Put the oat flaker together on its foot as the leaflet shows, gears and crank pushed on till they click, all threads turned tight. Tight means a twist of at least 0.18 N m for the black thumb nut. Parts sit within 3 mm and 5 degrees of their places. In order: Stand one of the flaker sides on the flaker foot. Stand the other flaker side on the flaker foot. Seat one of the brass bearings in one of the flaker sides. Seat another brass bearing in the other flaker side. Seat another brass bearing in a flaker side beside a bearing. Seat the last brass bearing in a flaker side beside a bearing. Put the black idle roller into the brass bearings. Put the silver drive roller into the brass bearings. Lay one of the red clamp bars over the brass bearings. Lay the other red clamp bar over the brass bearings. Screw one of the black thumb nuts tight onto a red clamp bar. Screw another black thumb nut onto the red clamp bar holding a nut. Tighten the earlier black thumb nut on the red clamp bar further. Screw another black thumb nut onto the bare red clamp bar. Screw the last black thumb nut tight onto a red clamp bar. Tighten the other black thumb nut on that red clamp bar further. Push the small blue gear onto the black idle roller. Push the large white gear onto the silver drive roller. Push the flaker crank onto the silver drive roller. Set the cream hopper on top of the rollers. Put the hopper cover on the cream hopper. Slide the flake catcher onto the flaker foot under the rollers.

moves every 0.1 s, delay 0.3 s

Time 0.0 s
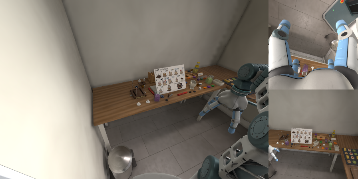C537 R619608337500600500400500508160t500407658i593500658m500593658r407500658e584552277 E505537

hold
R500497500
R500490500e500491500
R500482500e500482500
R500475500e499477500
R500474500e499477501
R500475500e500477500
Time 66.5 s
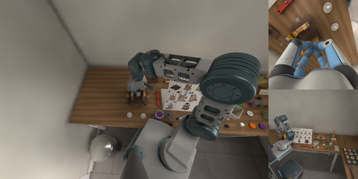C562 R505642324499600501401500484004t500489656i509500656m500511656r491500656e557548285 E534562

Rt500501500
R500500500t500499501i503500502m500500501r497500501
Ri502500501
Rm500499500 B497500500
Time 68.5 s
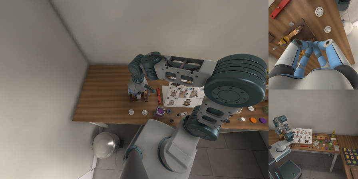C562 R503643318499600499401499484007t500487658i512500658m500513658r488500658e554548277 E534562

R501501502500500501500 B501500500
R492496491501499500500
R497499497
hold
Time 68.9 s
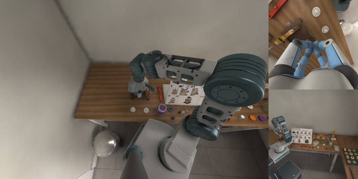C562 R505642322499600500401499484007t500487658i512500658m500513658r488500658e557547281 E534562

R501500500
B499500499
B492500496
B482500490
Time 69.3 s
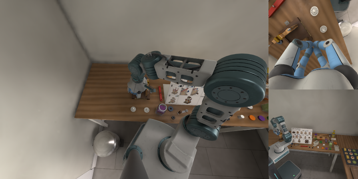C562 R504641321500600500401500483007t500487658i512500658m500513658r488500658e558547282 E534562

B470500484
B460501479
B452501474
B446501472
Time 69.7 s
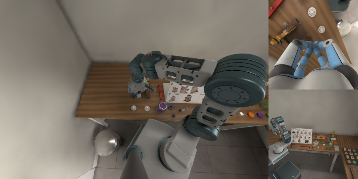C562 R504641321500600500401500483007t500487658i512500658m500513658r488500658e559547284 E534562

B441502471
B437502468
B436502468
B437502469
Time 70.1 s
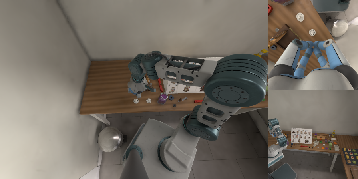C562 R504641321500600500401500483007t500487658i512500658m500513658r488500658e559547285 E534562

B440502470
B444502472
B450501475
B458501480
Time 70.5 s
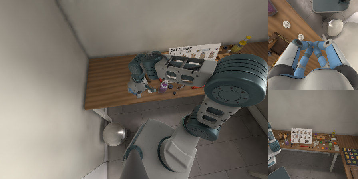C562 R504641321500600500401500483007t500487658i512500658m500513658r488500658e560547286 E534562

B467501484
B477501488
B488500495
B498500497
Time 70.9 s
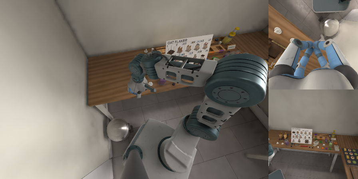C562 R505641322500600501401500483007t500487658i512500658m500513658r488500658e559547285 E534562

B507500492
B513500481
B519500470
B525499460
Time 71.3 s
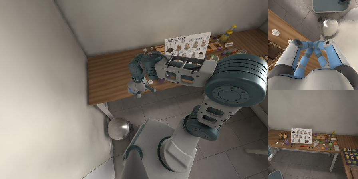C562 R505641322500600500401500483007t500487658i512500658m500513658r488500658e558547282 E534562

B531499452
R502500501 B536498446
B540498440
B544497434
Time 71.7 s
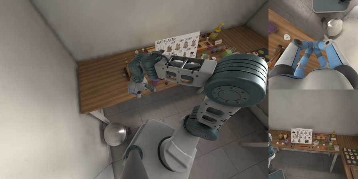C562 R505641322500600500401500483007t500487658i512500658m500513658r488500658e556547282 E534562

B548497429
B551497426
R501500500 B552496424
B553496421
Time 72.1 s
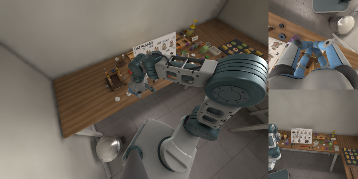C562 R505641322500600500401500483007t500487658i512500658m500513658r488500658e556547281 E534562

B554496422
B553496423
B551496425
B549496429
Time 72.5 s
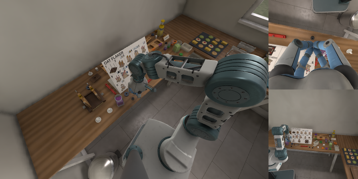C562 R505641322500600500401500483007t500487658i512500658m500513658r488500658e555547280 E534562

B547496434
B543497439
B539497446
B534498453
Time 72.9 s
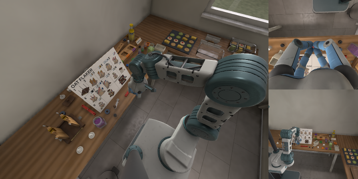C562 R505641321500600500401500483007t500487658i512500658m500513658r488500658e555547281 E534562

B528498461
R499500499 B522498469
B517499477
B510499487
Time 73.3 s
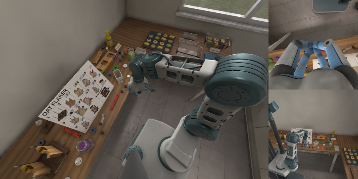C562 R505641321499600500401499483007t500487658i512500658m500513658r488500658e557547281 E534562

R498500499 B504499494
B504499501
B509499508
R502500502 B515499517
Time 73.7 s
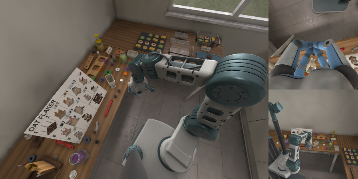C562 R504641321499600500401499483007t500487658i512500658m500513658r488500658e558547282 E534562

B522500527
R500500500 B528500536
R499500500 B534501544
B540501551
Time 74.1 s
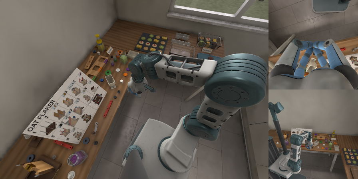C562 R504641322500600500401500483007t500487658i512500658m500513658r488500658e558547282 E534562

R500500500500499500500 B546502557
B550503563
R500500500 B554504568
B558504570
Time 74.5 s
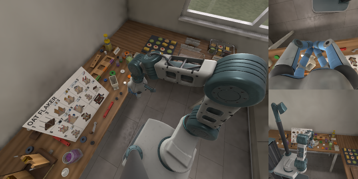C562 R504641321500600500401500483007t500487658i512500658m500513658r488500658e558547280 E534562

B562505572
B565506575
B568506577
B569506576
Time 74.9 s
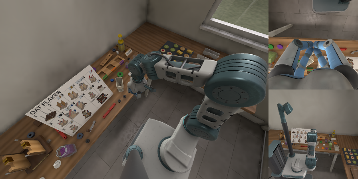C562 R504641321500600500402500482007t500487658i512500658m500513658r488500658e558547279 E534562

B570506577
B571507577
B571506576
B569506573
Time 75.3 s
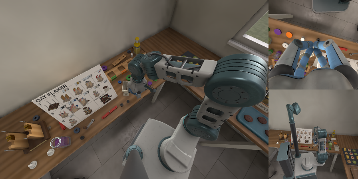C562 R504641321499600500402500482007t500487658i512500658m500513658r488500658e557547279 E534562

B568506572
R499500500 B566506571
B564505567
B561505563
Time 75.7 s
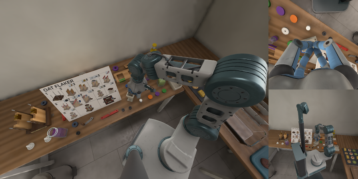C562 R504641321499600500402500482007t500487658i512500658m500513658r488500658e557547279 E534562

B557505560
B552504556
B548504549
B543503544
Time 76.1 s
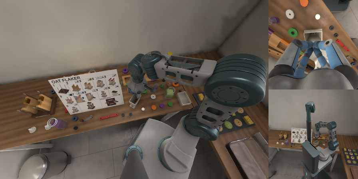C562 R504641321499600500402500482007t500487658i512500658m500513658r488500658e557547279 E534562

B538503537
R500500500 B532502530
B526502522
R501500500 B520501515
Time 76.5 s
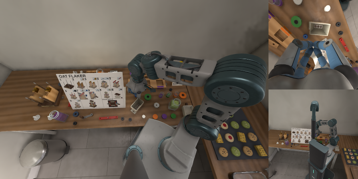C562 R504641321500600500402500482007t500487658i512500658m500513658r488500658e558547280 E534562

B514501509
B507501504
hold
R500499499
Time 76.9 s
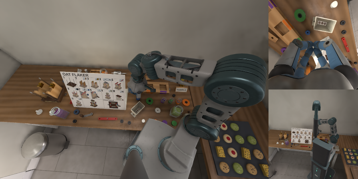C562 R504641321500600500402500482007t500487658i512500658m500513658r488500658e558547282 E534562

hold
hold
R500500500500523500500 B500500500
R500500500500546500500
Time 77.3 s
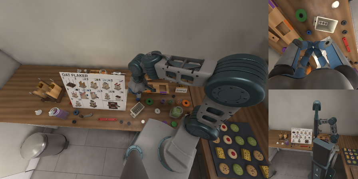C562 R504641321500600500402500482007t500487658i512500658m500513658r488500658e558547283 E534562

R500500500500556500500
R500500500500556501500
R500500500500556501500
R500500500499557501500
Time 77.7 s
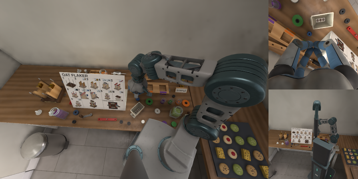C562 R504641321500600501403500525007t500487658i512500658m500513658r488500658e558547282 E534562

R500500500499557501500
R500500500500556500500
R500500500500556500500
R500500500499557501500
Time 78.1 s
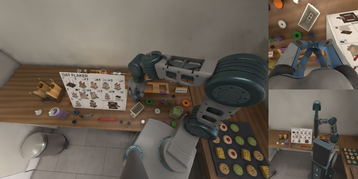C562 R504641321499600500453499589007t500487658i512500658m500513658r488500658e558547283 E534562

R500500500499557501500
R501499500500556500500
R500499499500556500500
R500500499500553500500
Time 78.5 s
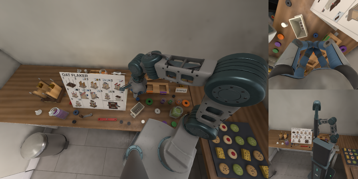C562 R504641321499600500534500594007t500487658i512500658m500513658r488500658e558547283 E534562

R500500500500534500500
hold
hold
hold
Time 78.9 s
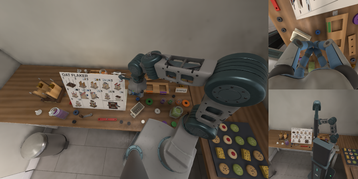C562 R504641321500600500590500544007t500487658i512500658m500513658r488500658e558547283 E534562

Rt500497501i505500502m500503501r495500502
Rt500477507i529500508m500522507r477500507
Rt500448507i567500505m500552507r433500504
Rt500438502i597500484m500570500r402500484
Rt500444493i576500480m500561493r421500481
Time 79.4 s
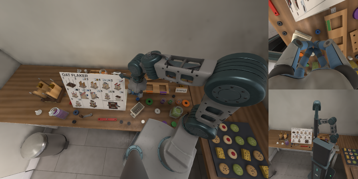C562 R504641321500600500592500540010t500485659i515500659m500515658r485500659e558547283 E534562

Rt500466492i552500475r447500475
Rr477500485
Ri513500490r487500490
Rt500499499m500502499
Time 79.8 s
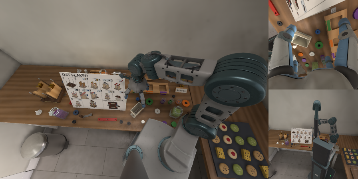C562 R504641321500600500592500540148t500416661i606500651m500584661r394500651e558547283 E534562

R501498500t500512500m500489500
R501494500500501500500t500512500m500488500
R507489502500503500500t500511500m500489500
R516486504501506499500t500510499m500490499
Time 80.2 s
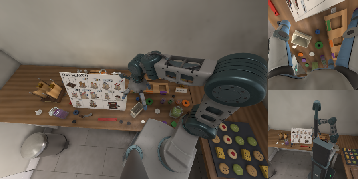C562 R504641321500600500592500540160t500407658i623500639m500593657r377500639e558547283 E534562

R528488508501510499500t500510499m500489499
R539492511501515498500t500510500m500489500
R547495514502518497500t500512500m500488500
R550497514502518496500t500512500m500487500
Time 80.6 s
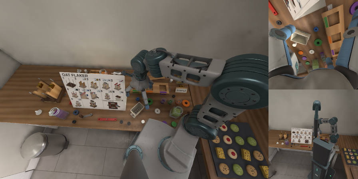C562 R509636323500600501594499534135t500424658i624500638m500578658r376500638e561546281 E534562

R551497515502519496500t500511500m500488500
R551498515502519496500t500512500m500488500
R551497515503519496500t500512500m500488500
R551497515503519496500t500512500m500488500
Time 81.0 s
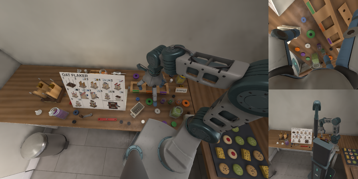C562 R529634329505600503599495509106t500438658i624500638m500564657r376500638e570545277 E534562

R550497515502519496500t500512500m500488500
R550498515502519497500t500512500m500488500
R550498515503519496500t500513500m500488500
R551497515503519496500t500513500m500488500
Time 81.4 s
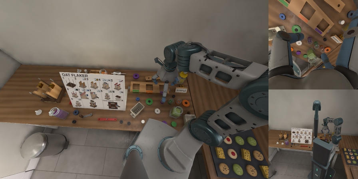C562 R551633335511599504597490480078t500452658i624500638m500550658r376500638e576544273 E534562

R550497515502519496500t500513500m500488500e508505507
R551498515502519496500t500506500m500488500
R551498514503518496500m500498499
R550498516503518496500t500510496i499500501m500486495r501500501
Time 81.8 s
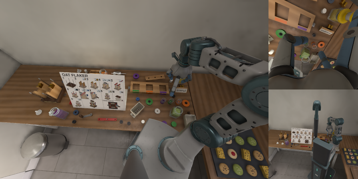C562 R573632342516599503587487453048t500469658i624500638m500536658r376500638e579544274 E534562

R550499516503519496500t500503500i500500499m500496500r500500499
R551499515505519496500t500508497i499500501m500488496r501500501
R550500515506518496500t500514493i495500504m500478489r505500504
R550500515506518496500t500497501i501500499m500502502r499500499
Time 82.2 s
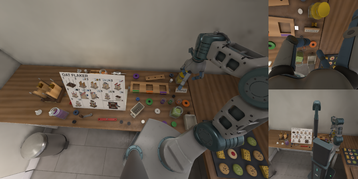C562 R595631348522598501570485430028t500478656i624500639m500525656r377500639e582547279 E534562

R545506514505518496500
R537514511505518496500
R524527508506518495500
R511540504507518495500
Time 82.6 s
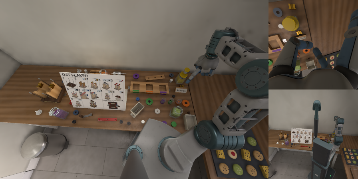C562 R617631354527596501547488413012t500483654i622500640m500514653r378500640e587550286 E534562

R502548502507517496500
R499552501507517496500m500501500
R498550500507515497500
R498544500505511498500e501518514
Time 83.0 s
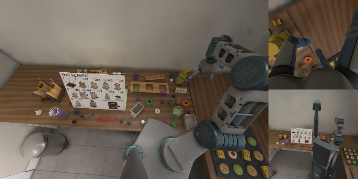C562 R626645357533594501521493403029t500476657i624500638m500524658r376500638e590554293 E534562

R498533500503507499500
R499520500502503499500
R499510500
hold
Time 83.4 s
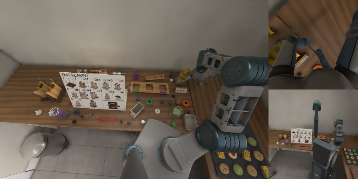C562 R626664357537593501501500400030t500476657i624500638m500524658r376500638e590561300 E534562

hold
hold
R500504500
R500509499
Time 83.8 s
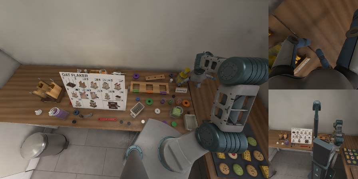C562 R626668357537593501500502400030t500476657i624500638m500524658r376500638e590563303 E534562

R500514499
R501515499
R503513500
R505510499
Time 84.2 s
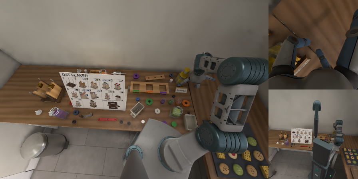C562 R626671357537593501500501400030t500476657i624500638m500524658r376500638e590564303 E534562

R507505499
R509502499
R510500499r501500501
R511500499
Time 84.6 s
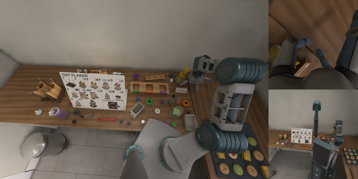C562 R627676357537593501500501400030t500476657i624500638m500524658r376500638e591567305 E534562

R511500499
R511500499
R509500500
R506500500
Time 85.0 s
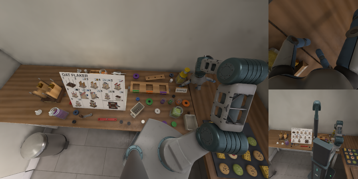C562 R632676356537593501500502400030t500476657i624500638m500524658r376500638e593567305 E534562

hold
R501500500
hold
Rr499500500
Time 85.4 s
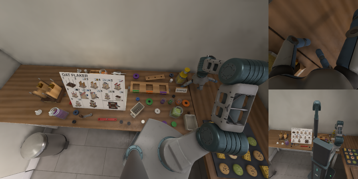C562 R635676356537593501500502400030t500476657i624500638m500524658r376500638e595568305 E534562

hold
R500499501
R502499503
R504500505
R505501506500501500500r499500499
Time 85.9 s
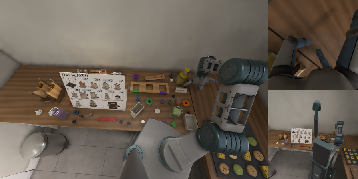C562 R635676356537593501500502400030t500476657i624500638m500524658r376500638e595568305 E534562

R506500507
R506500507r499500499
R505500506r501500501
Rr500500499
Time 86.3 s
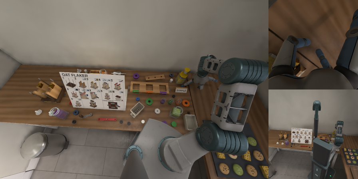C562 R636676358537593501500502400030t500476657i624500638m500524658r375500638e596569306 E534562

hold
Rr501500501
hold
R501500501
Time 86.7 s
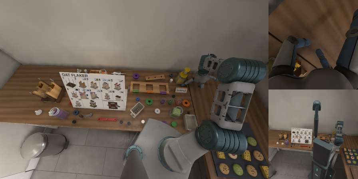C562 R638676360537593501499502400030t500476657i624500638m500524658r375500637e597570308 E534562

R503500502
R505500503
R507499504r499500499
R508499504
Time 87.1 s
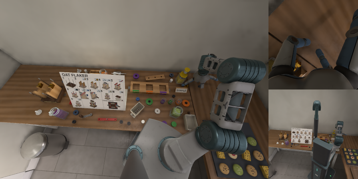C562 R638676361537593501499502400030t500476657i624500638m500524658r375500637e597570308 E534562

R507500504r501500501
R505500502r501500500
R502500501
hold
